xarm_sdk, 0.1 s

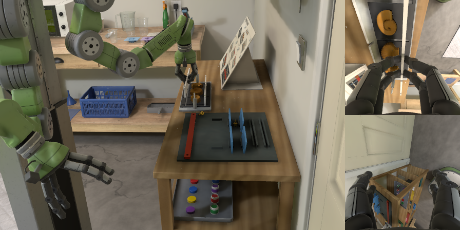R 334 -312 129, 56 22 -80, -73 -32 -60, 126, tips 18 -74 147, 18 74 147, -18 74 147, -18 -74 147. L 243 585 91, -7 23 -97, -95 -30 0, 0, tips 18 7 146, 18 -8 146, -18 -8 146, -18 7 146. Base. Camera 827 -863 640, -38 82 -42, 92 39 -6
right.set_servo_cartesian([334.1, -311.9, 129.1, -143.1, -1.3, -67.2])
right.set_gripper_position(850)
right.move_thumb(18.4, -73.8, 146.7)
right.move_index(18.4, 73.7, 146.7)
right.move_middle(-18.4, 73.7, 146.7)
right.move_ring(-18.4, -73.6, 146.7)
left.set_servo_cartesian([243.4, 584.5, 91.1, -179.9, 14.0, -72.3])
left.set_gripper_position(0)
left.move_thumb(18.3, 7.4, 145.5)
left.move_index(18.4, -7.7, 145.6)
left.move_middle(-18.4, -8.3, 145.7)
left.move_ring(-18.4, 6.7, 146.2)
base.move(0.0, 0.0, 0.0)

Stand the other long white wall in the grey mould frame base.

right.set_servo_cartesian([334.3, -312.2, 128.9, -143.1, -1.3, -67.2])
right.move_index(18.4, 73.6, 146.7)
left.set_servo_cartesian([240.0, 586.5, 73.4, -180.1, 14.6, -72.2])
left.move_thumb(18.3, -8.4, 137.2)
left.move_index(18.4, 15.2, 132.7)
left.move_middle(-18.4, 15.7, 132.3)
left.move_ring(-18.4, -18.3, 131.8)
base.move(0.1, -0.1, 0.0)
